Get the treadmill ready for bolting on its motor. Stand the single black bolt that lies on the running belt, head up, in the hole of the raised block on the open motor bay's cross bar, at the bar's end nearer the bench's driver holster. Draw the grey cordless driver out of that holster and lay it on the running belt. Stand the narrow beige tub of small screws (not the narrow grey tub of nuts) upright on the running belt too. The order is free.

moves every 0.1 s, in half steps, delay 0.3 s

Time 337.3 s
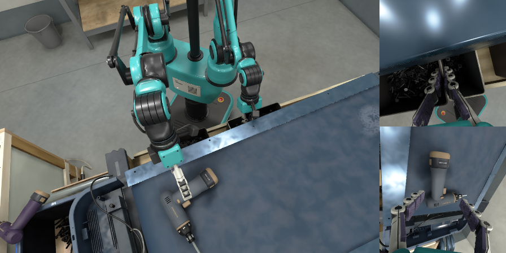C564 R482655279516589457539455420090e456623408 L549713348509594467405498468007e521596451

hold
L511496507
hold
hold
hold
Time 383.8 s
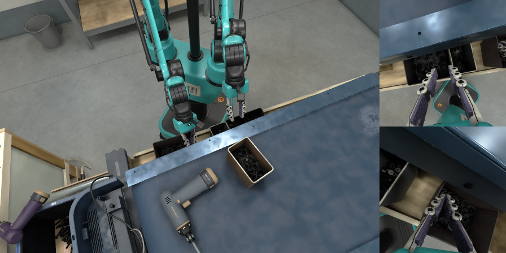C564 R490711325514587452419483444009e455602438 L533691352512594468406501466030e526605475

R512450545
R484434549
R464426549
R456424548
R458428544
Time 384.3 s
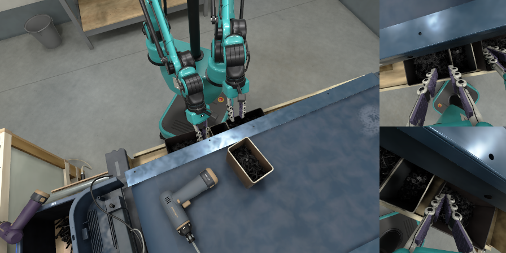C564 R500707332514587452419483444010e457600443 L533691352512594468406500466030e526605475

R463436539 L500496502
R476456528
hold
hold
hold
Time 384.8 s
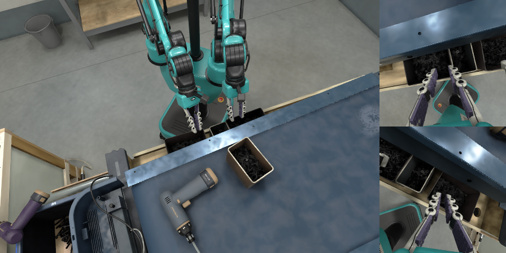C564 R492692341515587452419483444012e450595460 L533691352512594468406500466030e526605475

hold
hold
hold
hold
hold
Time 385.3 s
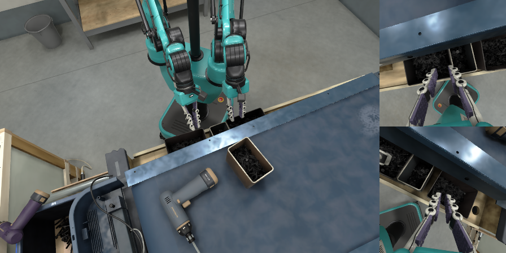C564 R491691342515587452419483444012e449595463 L533691352512594468406500466030e526605475

hold
hold
hold
hold
hold
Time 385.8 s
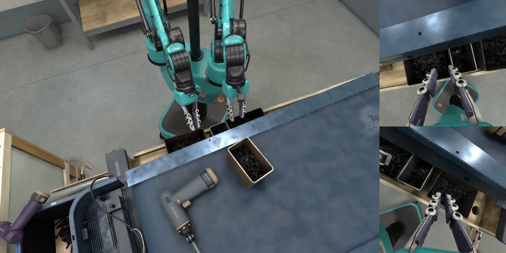C564 R491691342515587452419483444012e449595463 L533691352512594468406500466030e526605475

hold
hold
hold
hold
hold
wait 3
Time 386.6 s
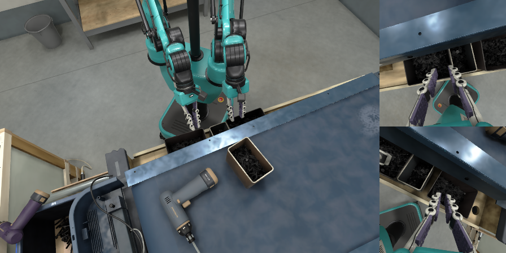C564 R491691342515587452419483444012e449595463 L533691352512594468406500466030e526605475

hold
hold
hold
hold
hold
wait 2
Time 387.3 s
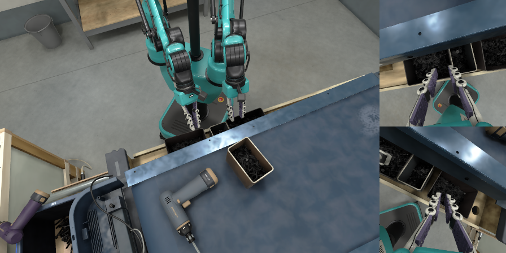C564 R491691342515587452419483444012e449595463 L533691352512594468406500466030e526605475

hold
hold
hold
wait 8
R483484510500500500540 L498492502500500500540
R466472517500500500540 L498486502500500500540
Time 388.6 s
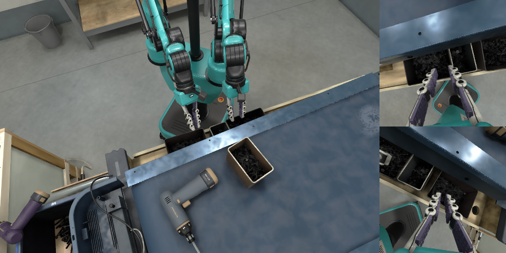C564 R491691342515587452419483444012e449595463 L533691352512594468406500466030e526605475

R451460525500500500540 L498480502500500500540
R445456528500500500540 L499478504500500500540
R445456526500500500540 L501484504500500500525
R453460523500500500527
R468472517
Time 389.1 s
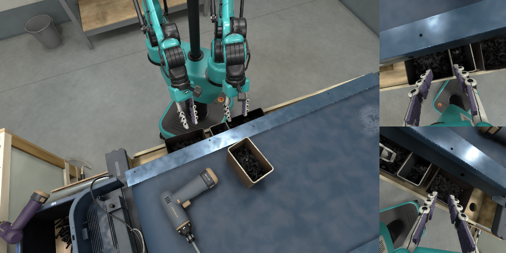C564 R485687344515587452419483444042e447594467 L533689352512594468406500466068e526605475

R483484508
hold
hold
R500498502
hold
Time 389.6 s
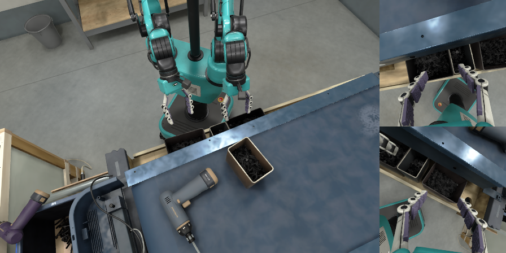C564 R478681348515587453419483444080e445594476 L533687352512594468406500466080e526605476

hold
hold
hold
hold
hold
hold
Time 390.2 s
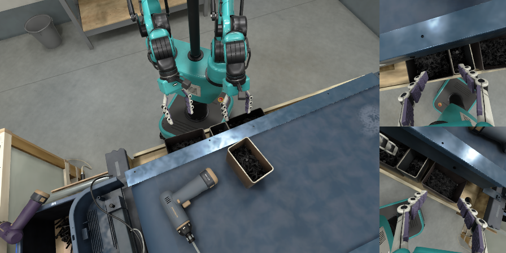C564 R478681348515587453419483444080e445594476 L533688352512594468406500466080e526605476

hold
hold
hold
hold
hold
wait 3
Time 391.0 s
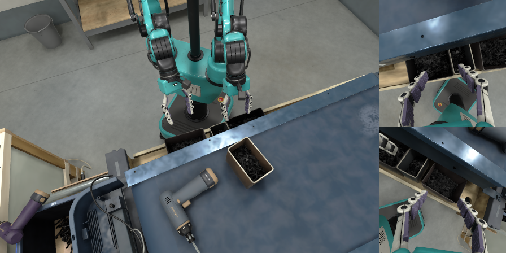C564 R478681348515587453419483444080e445594476 L533688352512594468406500466080e526605476

hold
hold
hold
hold
hold
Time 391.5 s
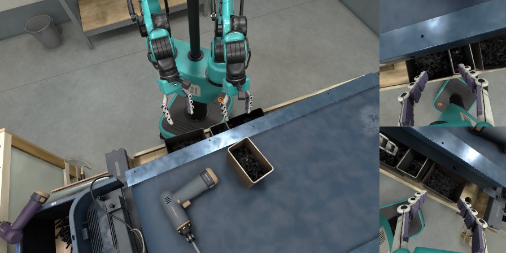C564 R478681348515587453419483444080e445594476 L533688352512594468406500466080e526605476

done
